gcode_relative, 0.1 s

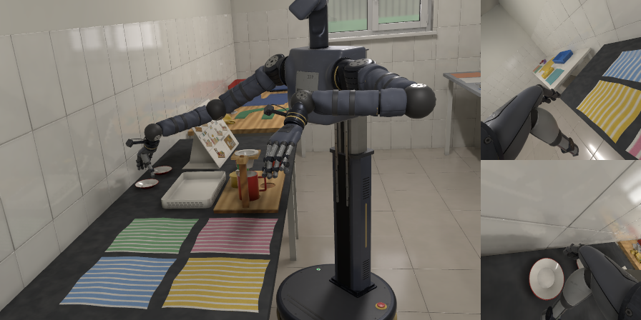R 597 -535 73, -1 0 -100, 3 -100 0, 96, tips 17 -21 118, 21 114 119, 4 115 120, -12 116 117, -28 113 96. L 551 357 283, 24 10 -97, -88 -39 -26, 96, tips 15 12 123, 21 -104 125, 4 -106 126, -13 -106 122, -28 -104 102. Base. Camera 1260 1306 706, -51 -81 -31, -83 55 -8

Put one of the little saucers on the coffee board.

T1 G91 G1 X0.7 Y-1.0 Z-3.7
T2 G91 G1 X0.0 Y0.0 Z0.0 A0.0 B0.0 C0.0 S95.5
